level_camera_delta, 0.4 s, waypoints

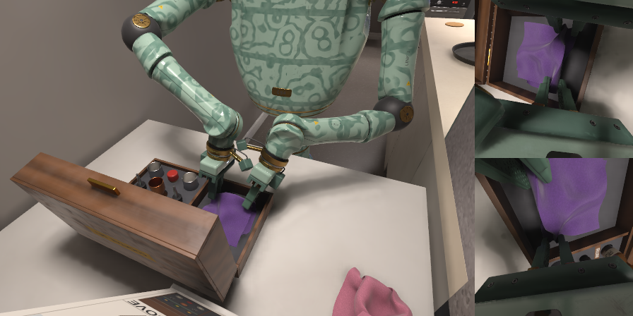R -89 543 506, -19 97 -15, -41 -22 -88, 18. L 5 541 465, -45 86 -22, 38 41 83, 18. Base. Camera 584, -3 64 77, 100 5 0

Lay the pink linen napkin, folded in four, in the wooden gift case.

R510438523500500500500 L512441524 B499499501
